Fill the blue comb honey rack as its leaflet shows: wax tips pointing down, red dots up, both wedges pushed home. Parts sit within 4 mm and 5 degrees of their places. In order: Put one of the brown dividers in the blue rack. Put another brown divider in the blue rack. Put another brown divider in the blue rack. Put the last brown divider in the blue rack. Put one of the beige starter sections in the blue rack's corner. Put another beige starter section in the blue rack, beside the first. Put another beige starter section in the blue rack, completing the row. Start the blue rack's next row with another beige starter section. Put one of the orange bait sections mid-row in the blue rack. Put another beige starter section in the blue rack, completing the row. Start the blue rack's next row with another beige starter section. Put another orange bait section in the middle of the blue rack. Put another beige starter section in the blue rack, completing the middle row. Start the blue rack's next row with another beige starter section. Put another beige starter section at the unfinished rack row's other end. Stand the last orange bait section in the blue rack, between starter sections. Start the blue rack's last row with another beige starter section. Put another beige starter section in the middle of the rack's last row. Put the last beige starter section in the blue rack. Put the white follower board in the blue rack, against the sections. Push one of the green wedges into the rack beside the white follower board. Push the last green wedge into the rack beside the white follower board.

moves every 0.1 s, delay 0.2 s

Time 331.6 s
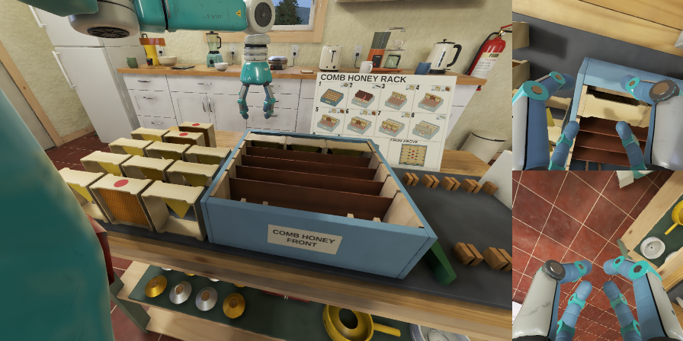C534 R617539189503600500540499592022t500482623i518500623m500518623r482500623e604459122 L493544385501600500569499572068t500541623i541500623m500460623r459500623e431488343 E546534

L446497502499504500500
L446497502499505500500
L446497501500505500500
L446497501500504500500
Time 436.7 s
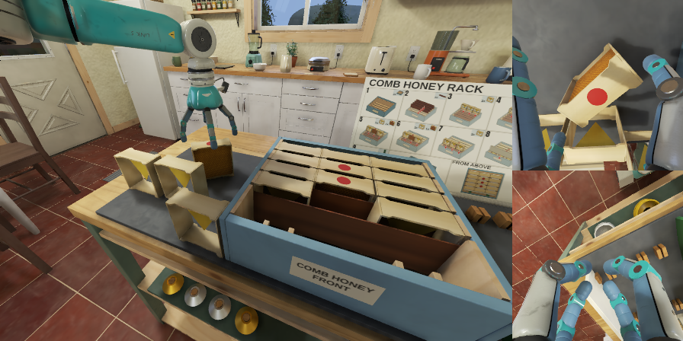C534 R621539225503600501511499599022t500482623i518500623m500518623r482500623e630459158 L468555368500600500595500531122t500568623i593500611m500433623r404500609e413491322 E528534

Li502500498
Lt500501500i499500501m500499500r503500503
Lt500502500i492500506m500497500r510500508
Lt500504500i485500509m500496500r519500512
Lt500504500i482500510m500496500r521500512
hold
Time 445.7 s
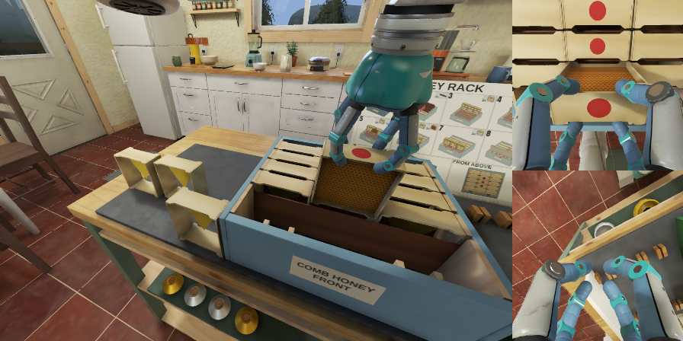C534 R621539225503600501511499599022t500482623i518500623m500518623r482500623e629459158 L537536308504599511592492539055t500534623i534500623m500466623r466500623e466484320 E528534

L502503506493500502500
L503508507494500502500
L502514504495500502500
L501524502
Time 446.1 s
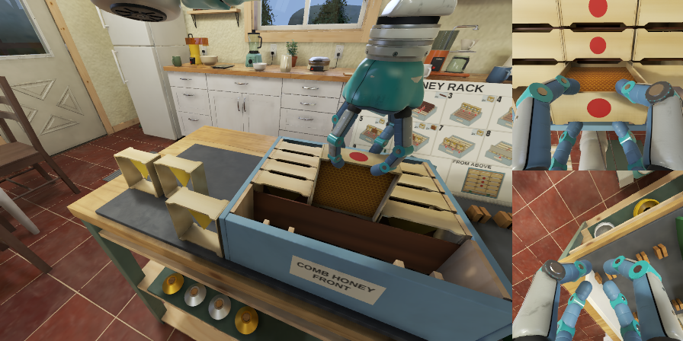C534 R621539225503600501511499599022t500482623i518500623m500518623r482500623e629459158 L538539310500600502592499539055t500534623i534500623m500466623r466500623e466486319 E528534

L500532501
L499533499
L499529498
L500518499
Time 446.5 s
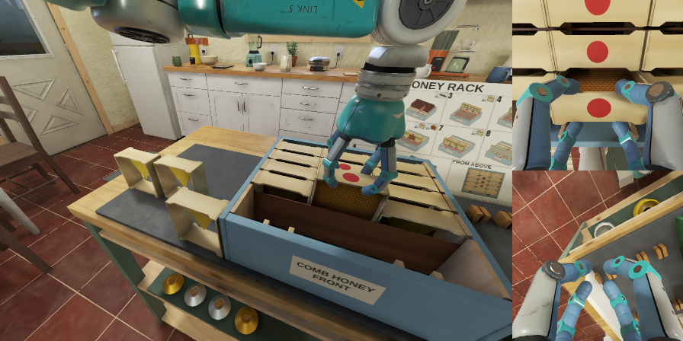C534 R621539225503600501511499599022t500482623i518500623m500518623r482500623e629459158 L538552310499600500592501539055t500534623i534500623m500466623r466500623e467493317 E528534

L500508499i497500499m501503499r503500499
L499503499t500499500i499500500m500501500r501500500
Lt500501500i501500500m500499500r499500500
Lt500502500i502500500m500498500r498500500
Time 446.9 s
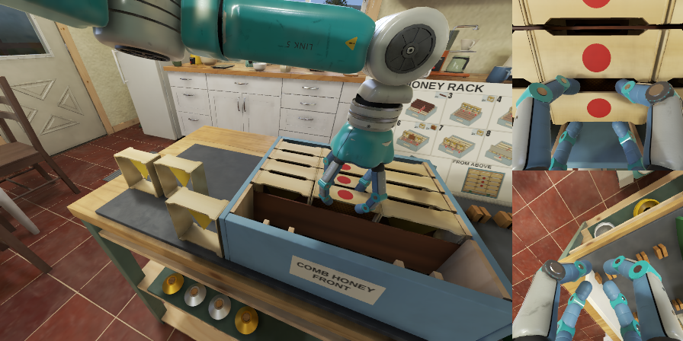C534 R621539225503600501511499599022t500482623i518500623m500518623r482500623e629459158 L538558310499600500592501539055t500534623i534500623m500466623r466500623e467496316 E528534

hold
hold
hold
hold
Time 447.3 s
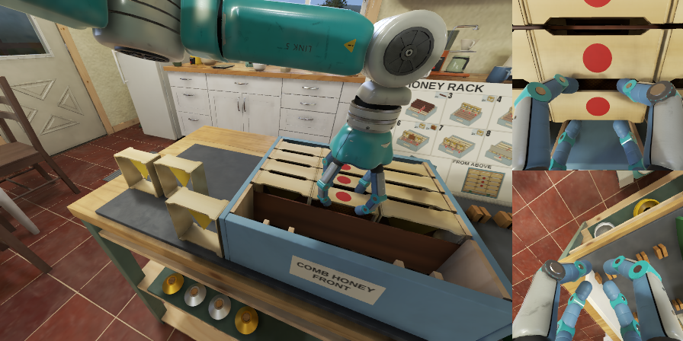C534 R621539225503600501511499599022t500482623i518500623m500518623r482500623e629459158 L538558310499600500592500539059t500536623i536500623m500464623r464500623e467496316 E528534

L500491500t500504500i505500500m500495500r495500500
L498482500
L488475504t500504500
L476473509
L464482513
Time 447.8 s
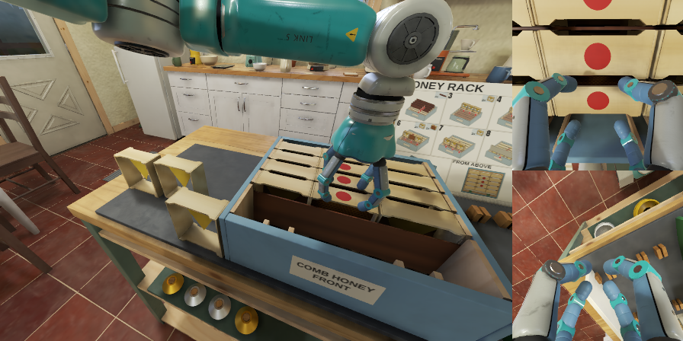C534 R621539225503600501511499599022t500482623i518500623m500518623r482500623e629459158 L537553311499600500592500539066t500540623i540500623m500460623r461500623e465492318 E528534

L456494516
L453499517
L453499516
L453499516
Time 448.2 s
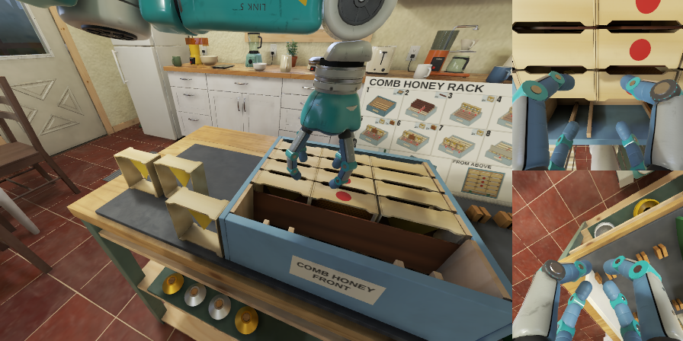C534 R621539225503600501511499599022t500482623i518500623m500518623r482500623e629459158 L521548317500600501592500539068t500541623i541500623m500459623r459500623e447490325 E528534

L453499517
L452499517500501500500
L453499517
L453499517
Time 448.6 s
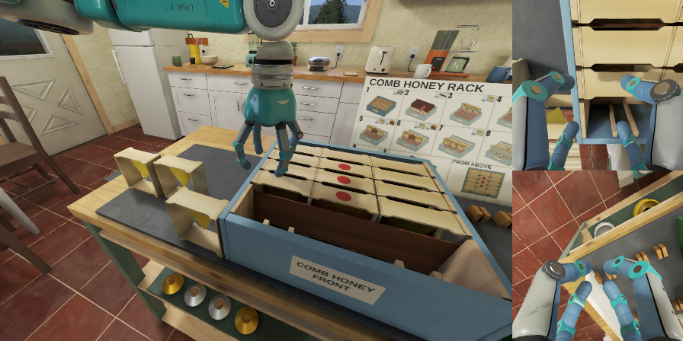C534 R621539225503600501511499599022t500482623i518500623m500518623r482500623e629459158 L500548325500600501592500539068t500541623i541500623m500459623r459500623e425487326 E528534

L453499517499500500500
L452499517
L452499517
L454499517
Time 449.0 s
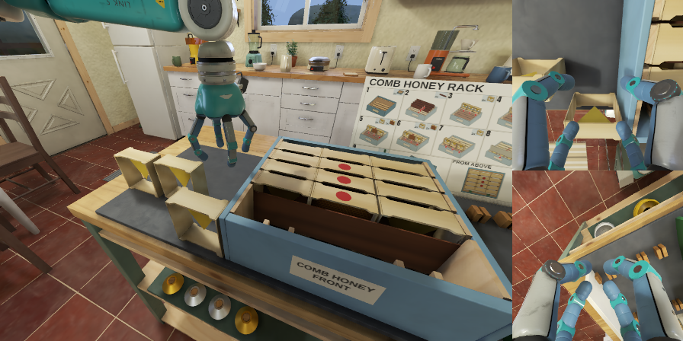C534 R621539225503600501511499599022t500482623i518500623m500518623r482500623e629459158 L479548332500600500592500538068t500541623i541500623m500459623r459500623e406483321 E528534

L457500516
L464506513
L473513509
L485516505
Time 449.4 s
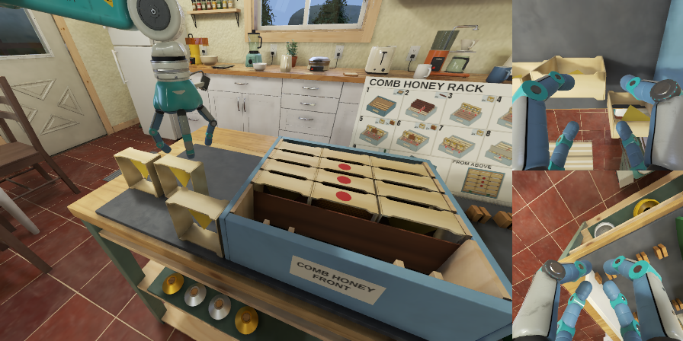C534 R621539225503600501511499599022t500482623i518500623m500518623r482500623e630459158 L459548340500600500592500538068t500541623i541500623m500459623r459500623e392478315 E528534

L494514502
L499509500
hold
hold
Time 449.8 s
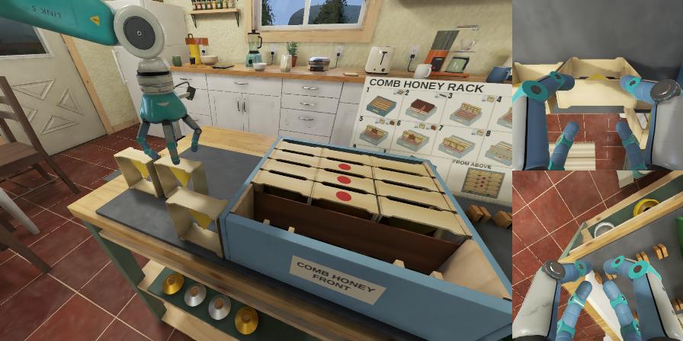C534 R621539225503600501511499599022t500482623i518500623m500518623r482500623e629459158 L453555342500600500592500538068t500541623i541500623m500459623r459500623e390480314 E528534

hold
L499501499
L499504500
L500508500
L500510499
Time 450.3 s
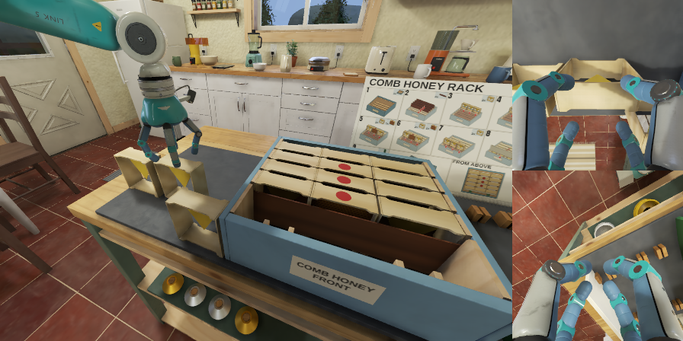C534 R621539225503600501511499599022t500482623i518500623m500518623r482500623e629459158 L453556342500600500592500538068t500541623i541500623m500459623r459500623e391481314 E528534

L500509499
L500506500
hold
hold
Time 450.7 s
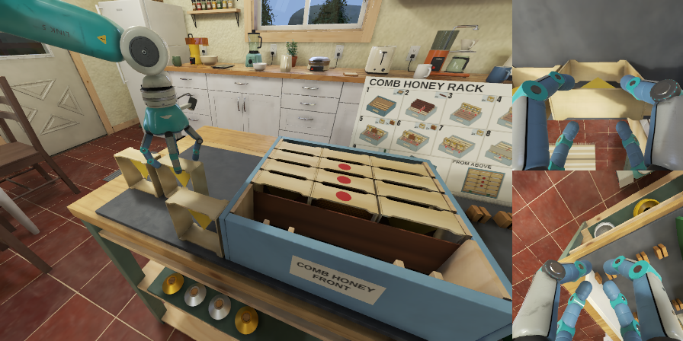C534 R621539225503600501511499599022t500482623i518500623m500518623r482500623e629459158 L453560342500600500592500538068t500541623i541500623m500459623r459500623e391483314 E528534

Lt500496500i496500500m500504500r504500500
Lt500492500i492500500m500508500r507500500
Lt500498500i496500500m500504500r504500500
Lt500498500i498500500m500502500r503500500
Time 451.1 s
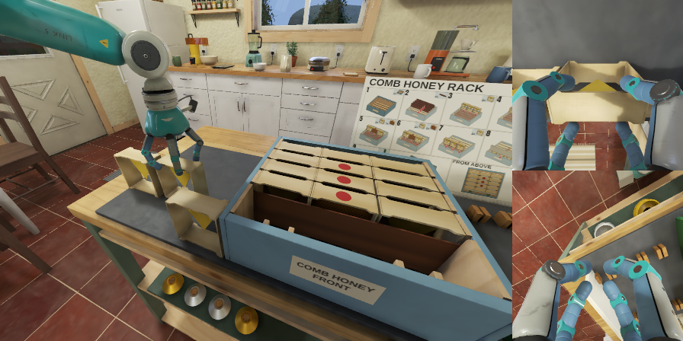C534 R621539225503600501511499599022t500482623i518500623m500518623r482500623e629459158 L453561342500600500592500538063t500538623i538500623m500462623r462500623e391483314 E528534

Lt500496500i495500500m500505500r505500500
hold
Lr505500500
Lt500499499i497500499m500503499r504500499
L499498499
L499491499
L500481499t500498500r503500499
L501467500
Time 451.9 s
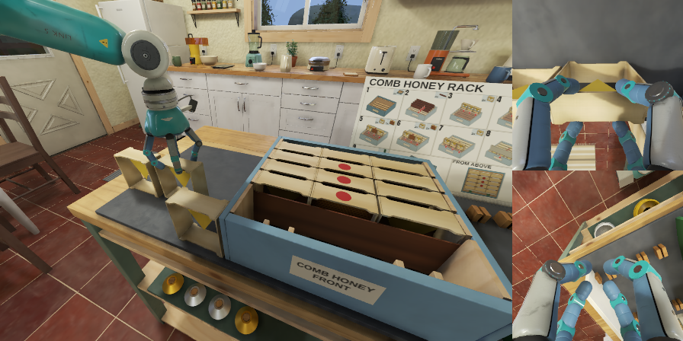C534 R621539225503600501511499599022t500482623i518500623m500518623r482500623e629459158 L453560342500600500592500538056t500535623i535500623m500466623r466500623e391483314 E528534

L501456499
L505450496
L512450492
L521457487
